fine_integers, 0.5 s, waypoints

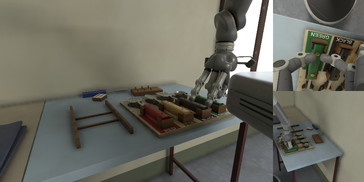R 394 50 63, -5 8 -100, -56 82 10, 8, tips 0 -18 158, 30 111 169, 0 14 160, -30 112 167. Camera -166 371 248, 97 -2 -26, -3 -100 -2
39391,5006,6274,9186,-29746,-1447,813,0,-1751,15834,3034,11057,16850,0,1392,16031,-3034,11229,16681

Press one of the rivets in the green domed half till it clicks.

38267,6613,6471,9158,-29668,-1569,1600,0,-2051,15834,3034,12409,15815,0,1855,16032,-3034,12374,15777
